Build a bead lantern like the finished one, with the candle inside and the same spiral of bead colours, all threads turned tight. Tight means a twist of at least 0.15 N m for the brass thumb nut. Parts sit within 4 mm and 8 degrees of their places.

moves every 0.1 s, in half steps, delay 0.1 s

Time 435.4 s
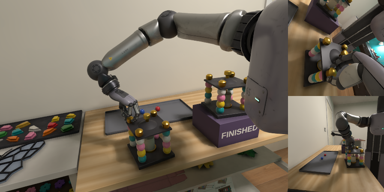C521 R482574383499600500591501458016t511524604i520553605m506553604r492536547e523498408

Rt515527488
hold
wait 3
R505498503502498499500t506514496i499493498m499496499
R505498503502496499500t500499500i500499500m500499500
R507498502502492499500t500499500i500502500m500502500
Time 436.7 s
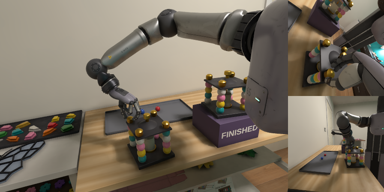C521 R482570382499600500594501465029t513517604i520560605m505558604r492535548e524496407

R521468449500462500500r500499505
R522478446502456499500t499501500r500499504
R521486449501454497500m500501500r500499504
R521492449499454498500
R522494446499454498500
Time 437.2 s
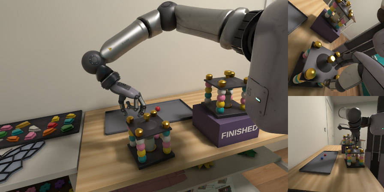C521 R486564373500600501600500492034t513515604i520563605m505563605r492534555e521491403

R524498444500456500500
R524502444500464500500
R521506449500476500500
R514504466500486500500
hold
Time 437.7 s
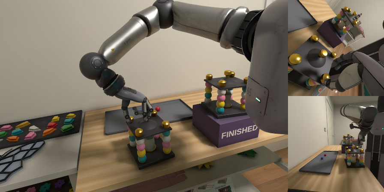C521 R491564362500600500598500518034t512516604i520563605m505563605r492534555e517490398

R504500492
hold
hold
hold
R499514498
R498528501
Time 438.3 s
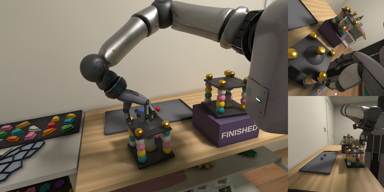C521 R491565361500600500598500519034t512516604i520563605m505563605r492534555e517490398

R498538501
R500538500
R499534498
R501528497t500504500i500497500m500496500
R501518497500502500500t500512500i500489500m500488500
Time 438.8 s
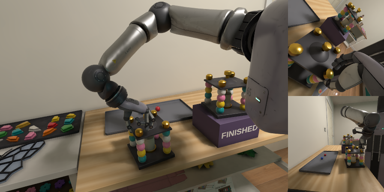C521 R491572361500600500598500519033t513516604i520562605m505562605r492534555e515494397

R501510497500504500500
R501502497500506500500t501505499i500498500m500498499
R501500497500508500500t502512496i499498499m500499498r500500498
R502500499500512500500t503522492i499494497m499494496
R504500499500518500500t503524491i499492497m499492496r500500497
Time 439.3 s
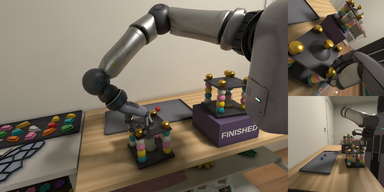C521 R490574361500600500599500515018t512524604i519555605m505554604r492534554e515495397

R504498501500528500500t503524491i499488496m499489496
R506498500500538500500t504524491r500500498
R506498500500544500500m500491497r500500498
R504498499500546500500r500500498
R504498499500548500500t507525491i498490497r500500498
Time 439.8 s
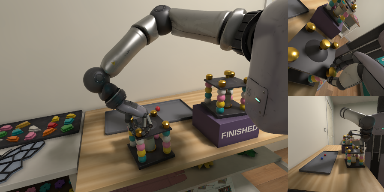C521 R490574361500600500600500491016t508524604i520553604m504552604r492534551e517495400

R504498499500548500500
R504498499500548500500t510525490r500500498
R503498497500546500500
R505498496500534500500t512525490m500490496r500501498
hold
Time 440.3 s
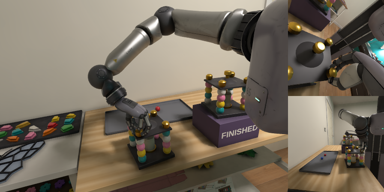C521 R490574361500600500592500461015t506525603i521552604m505553604r492534548e521496405

Rt514525490
hold
Rt515525490r499501499
hold
R503498497500500500500
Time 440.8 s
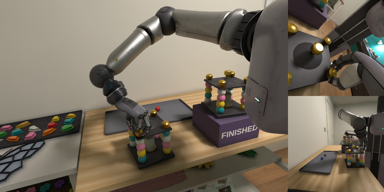C521 R490574361500600500591500458015t507525603i521552604m505553604r491536547e521496405

hold
Rt515526490
hold
Rt510516495i498494498m500494498
R503498497502498499500t501503500i500499500m500499500
R505498496502494499500t499499500i500501500m500501500
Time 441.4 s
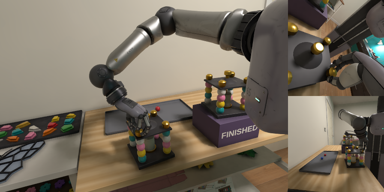C521 R490574361500600499591500459016t509524604i521553605m505553604r491536547e521496405

R503500497502490499500t499498500i500502500m500503500
R503490497500490500500t500497499i500504500m500504500
R506468498500492500500t501494499i500507500m500507500r500499501
R515450501500490500500t503493500i500507501m500506501r500499504
R530448509500480500500t504495501i499506501m500505501r501498506
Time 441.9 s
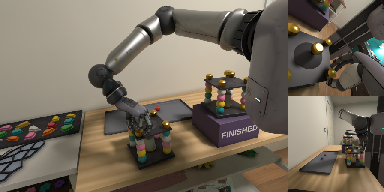C521 R491571361500600500593500464028t509518604i521558605m505559604r491536547e522494405

R545458515500468500500t503498501r501499506
R550472517500460500500r500499505
R550482517500456500500t501501500r500500503
R550488517500454500500
R552492517500454500500
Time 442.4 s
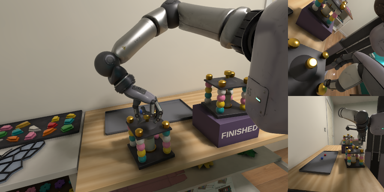C521 R500564364500600500599500487035t512515604i520563606m505563605r492534555e527489408

R552494518502454499500
R554498518502458499500
R552504518502468499500
R545506515500480500500
R530506509500488500500
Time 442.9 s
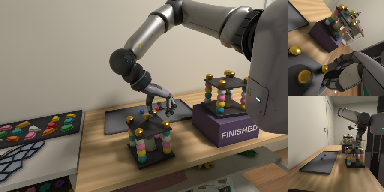C521 R510564369500600500599500516035t512515604i520563606m505563605r492534555e532488411

hold
R504500499
hold
hold
R499514498
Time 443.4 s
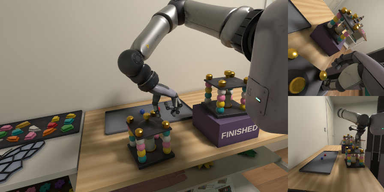C521 R513565369500600500598500519035t512515604i520563606m505563605r492534555e532488412

R497528499
R497536499
R499536498
R499534498
R501528497t500504500i500494500m500496500
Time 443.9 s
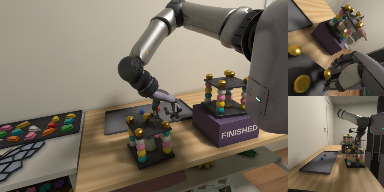C521 R512570370500600500598500519035t512515604i520563606m505563605r492534555e530491411

R501520497500502500500t500512500i500488500m500488500
R499510498500504500500t500505500i500498500m500496500
R499502498500506500500t501509499i499496499m500496499
R501500497500508500500t502516495i499492497m500494497r500500498
R502498499500512500500t503525490i498486495m500489495
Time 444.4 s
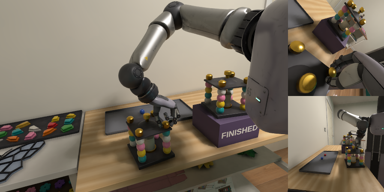C521 R512574370500600500599500517020t512523604i520556605m505556605r492534555e529492411

R504498499500518500500t503524491r500500498
R504498499500528500500t503525490i498486495m499490496r500500498
R504498499500536500500i498487496r500500498
R503498497500540500500t505525490r500500498
R503498497500542500500r500500498
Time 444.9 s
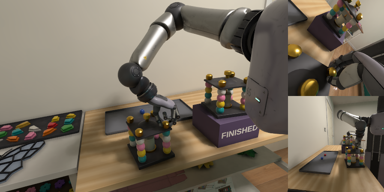C521 R512574370500600500600500501016t510524604i520553605m505553604r492534552e532493413

R503498497500542500500
R503498497500542500500t508525490r500500498
R503498497500544500500
R503498495500544500500t511525490r500501498e527514518
R503498497500544500500
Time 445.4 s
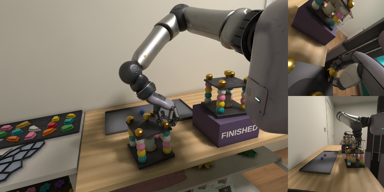C521 R512574370500600500596500472015t507525603i520553605m504553604r492534549e537494416

R503498497500542500500
R504498499500530500500t513525490r500501499
hold
Rt515525490
hold
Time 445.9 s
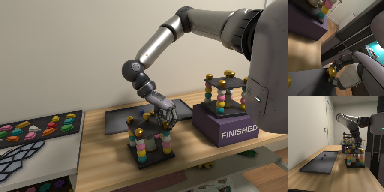C521 R512574370500600500588500452014t506525603i520552605m504552604r492536547e541496419

hold
R504498499500494500500t509513496i499494498m500496498
R504498499500480500500t499500500i500499500m500499500
R504498499500440500500t500499500i500502500m500502500
R501498497500400500500t500498500i500503500m500503500
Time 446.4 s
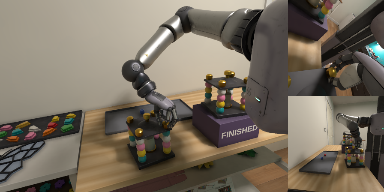C521 R512574370500600500591500458016t505523603i521553605m504552604r492536547e538495417

R501498497500370500500t501497500i500504500m500504500
R499498496502366499500t502493500i500508500m500508500r500499502
R501498496502400499500t505492500m500507501r500499504
Rt506495500i500506500m501505501r500498505
Rt505499501m501503501r500499505
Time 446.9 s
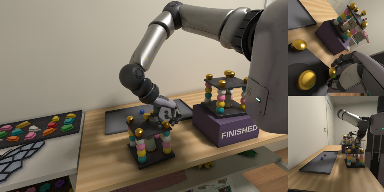C521 R513574369500600500594500534033t509515604i520561605m504561604r492535550e527491409

R500498500500494500500r500499504
Rr500500503
Ri499500500
hold
R501500497500502500500t500509500i500492500m500492500
R501500497500504500500t500512500i500489501m500488500
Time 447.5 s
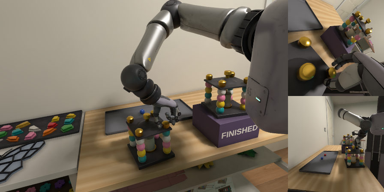C521 R512574370500600500592500539035t512516605i520563605m505563605r492534555e527491408

R501500497500506500500t500508500i500490500
R501498497500506500500t501506498i499499499m500499499
R501498497500510500500t502515495i499498498m500497497r500500498
R501498497500514500500t503525490i499493497m499493495
R502498499500524500500t503525490i499491497m499491496r500500497
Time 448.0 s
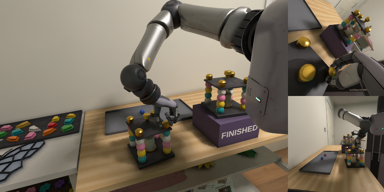C521 R512574370500600500594500535019t512523604i520555605m505555604r492534554e527491409

R504498499500534500500t503525490i499489497m499489496e516510516
R504498501500540500500t504524491i498488497r500500498
R504498501500544500500r500500498
R504498499500546500500t506525490r500500498
R503498497502548499500t507525490i498490496r500500498
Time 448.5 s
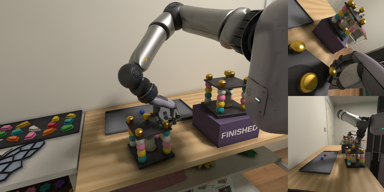C521 R512574370500600500599500512016t509525604i520553605m504553604r492534551e530493412

R503498497502548499500
R503498497500548500500t510525490r500501498
R503498497500540500500
R503498495
Rt513525490r500501499
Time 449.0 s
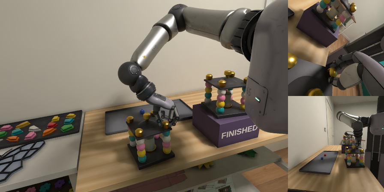C521 R512574370501600500598499481015t506525603i521552604m504553604r492535548e535494415

R503498495501506502500
hold
Rt514525490r500501499
Rt512520494i498493498m500492497
R503498495500498500500t504507498i499498499m500497499
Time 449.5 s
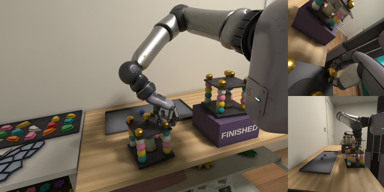C521 R512574370500600500598500478015t506525603i521552604m504553604r492536547e535494415

R503498497500494500500t499499500i500501500m500501500r500499501
R504498499500490500500t499498500i500501500m500503500
R502494499500490500500t499497500i500502500m500504500
R500474500500492500500t500497499i500504500m500505500
R499450503500492500500t504492500i500507501m500507501r500499503
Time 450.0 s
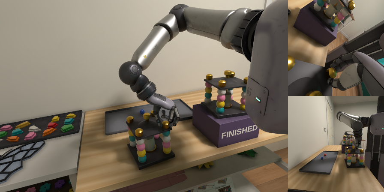C521 R512574370500600500599500483022t506521604i521555604m505556604r492535548e534493415

R494438515500484500500t505494501r500499505
R489438529500472500500t505496501i499504501
R482452542500460500500i499502500m501502500r500499504
R480466549500456500500t502500500r500499503
R479480551500454500500i500501500
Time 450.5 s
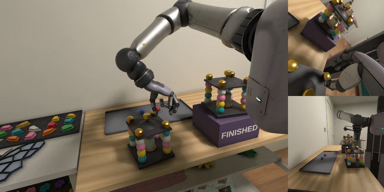C521 R510563375500600499600500500035t511515604i520562605m505563605r492534553e538489415

R480488553503454501500e505502503
R478498556503454501500t501500500
R478506556500456500500
R479516551500466500500
R483522544500476500500
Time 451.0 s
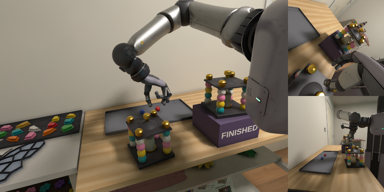C521 R507561385500600499596501529035t512515604i520563605m506563605r492533555e539489416

R488518527
R494510515
R499504503
hold
hold
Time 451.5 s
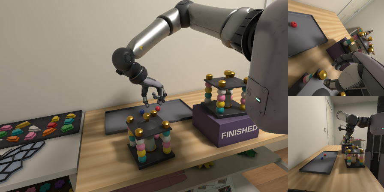C521 R504565391500600499592501539035t513515604i520563605m506563605r492533555e539491416

hold
R500512500502498499500
R500526500
R500536500
R499538498
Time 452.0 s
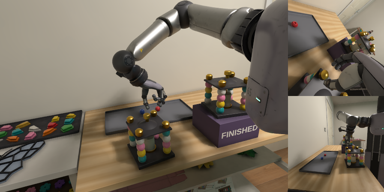C521 R504568391500600500592500539035t513515604i520563605m506563605r492533555e537492416

R499534498
R499528498t500504500i500495500m500496500
R499518498501502502500t500512500i500488500m500489500
R501508497501504502500m500489500
R501502497500506500500t500507499i499496499m500498499
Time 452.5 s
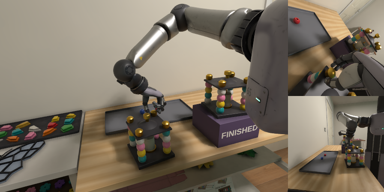C521 R504574391500600500592500539020t512522605i520555606m506555605r492533555e536494415

R502500499500508500500t501514496i499495498m499497498r500501498
R502500499500512500500t503523491i498490496m499493496r500500497
R502500499500518500500t503524491i498489496m499491497
R504498499500528500500t504525490i498486495m500490496r500500498
R504498499500538500500r500500498
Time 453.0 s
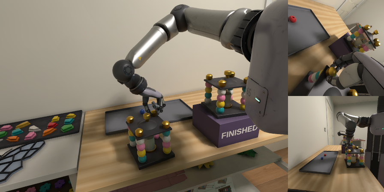C521 R503574392499600500596501529017t511525604i519554605m505554604r492534552e536494416

R504498499502544499500r500500498
R503498497502546499500r500500498
R503498497500548500500t508525490i498488496r500500498
R503498497500548500500
R503498497500548500500
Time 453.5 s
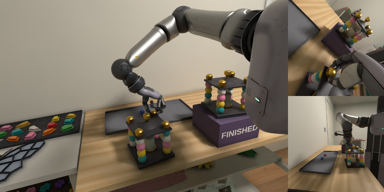C521 R503574392499600500600501498015t507525603i520553605m506554604r492534549e538495417

R504498499500544500500t512525490m499489496r500501499
R504498499500534500500
hold
Rt515525490r500501499
hold
